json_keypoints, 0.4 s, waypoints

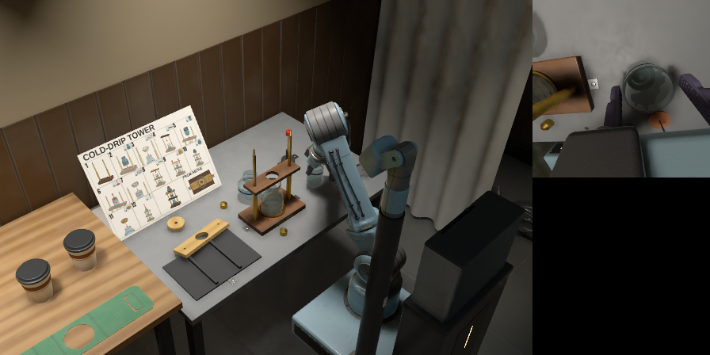R 503 -186 81, 36 3 -93, 8 -100 0, 72. Base. Camera -513 946 1285, 57 -52 -63, -67 -74 0
{"arm": {"points": [460.1, -189.3, 193.3, 499.6, -139.9, 81.4, 506.7, -231.6, 81.2]}, "base": [0.0, 0.0, 0.000]}

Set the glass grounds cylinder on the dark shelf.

{"arm": {"points": [465.2, -192.0, 180.2, 504.9, -142.7, 68.3, 511.9, -234.4, 68.2]}, "base": [0.1, -0.2, 0.000]}
